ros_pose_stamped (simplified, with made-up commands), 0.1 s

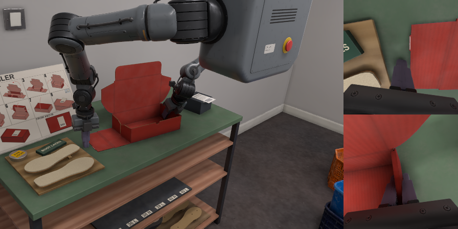R 471 -139 31, 55 -6 -83, -9 -100 1, 13. L 475 291 12, 0 0 -100, -30 -96 0, 0. Base. Camera -555 872 707, 63 -65 -42, -68 -73 9
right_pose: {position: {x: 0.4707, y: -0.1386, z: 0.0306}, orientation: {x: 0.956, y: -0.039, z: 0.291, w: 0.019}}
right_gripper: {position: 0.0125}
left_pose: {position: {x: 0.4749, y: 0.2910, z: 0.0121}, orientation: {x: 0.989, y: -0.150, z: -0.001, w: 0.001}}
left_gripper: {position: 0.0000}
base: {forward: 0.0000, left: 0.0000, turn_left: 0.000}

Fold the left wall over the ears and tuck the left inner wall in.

right_pose: {position: {x: 0.4699, y: -0.1391, z: 0.0246}, orientation: {x: 0.953, y: -0.041, z: 0.298, w: 0.025}}
right_gripper: {position: 0.0000}
left_pose: {position: {x: 0.4737, y: 0.2918, z: 0.0108}, orientation: {x: 0.989, y: -0.150, z: -0.001, w: 0.002}}
base: {forward: -0.0001, left: 0.0000, turn_left: 0.000}
